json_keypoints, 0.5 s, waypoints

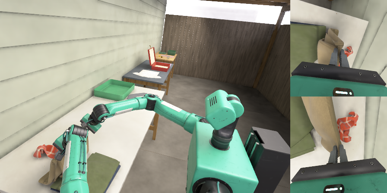R 773 -98 199, 57 0 -82, 82 -1 57, 7. L 774 111 195, 57 -1 -82, 82 -2 57, 8. Base. Camera 252 645 845, 20 -89 -40, -96 -26 10
{"right": {"points": [704.1, -97.8, 297.1, 761.8, -98.2, 191.0, 784.2, -98.4, 206.8]}, "left": {"points": [705.4, 112.1, 293.3, 785.5, 110.7, 202.9, 762.8, 111.2, 187.0]}, "base": [0.0, 0.0, 0.000]}

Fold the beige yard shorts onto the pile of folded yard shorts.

{"right": {"points": [656.5, -98.3, 267.4, 721.9, -98.9, 165.9, 741.7, -99.0, 181.9]}, "left": {"points": [657.9, 111.1, 263.6, 743.9, 110.0, 178.7, 721.9, 110.6, 161.2]}, "base": [-0.3, 0.4, 0.000]}
